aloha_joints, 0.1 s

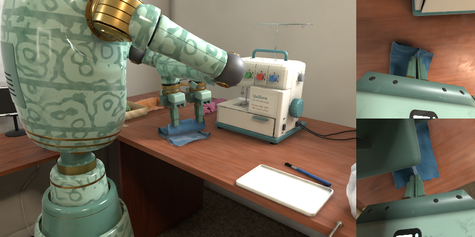R joints 71 25 -95 118 89 -109 136, 356 -62 65, 11 -3 -99, -11 -99 1, 2. L joints 72 -3 -88 73 92 -102 -78, 463 -74 63, 8 -1 -100, -10 -99 0, 2. Torso joints 317. Base. Camera -243 -908 416, 56 77 -31, 81 -59 0
[1.264, -0.044, -1.527, 1.275, 1.600, -1.777, -1.361, 0.02, 1.238, 0.428, -1.660, 2.052, 1.561, -1.897, 2.380, 0.02, 0.317, 0.000, 0.000, 0.000]

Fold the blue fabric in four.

[1.239, -0.079, -1.539, 1.231, 1.544, -1.738, -1.376, 0.04, 1.202, 0.467, -1.668, 2.066, 1.492, -1.868, 2.345, 0.04, 0.317, 0.000, 0.000, 0.000]
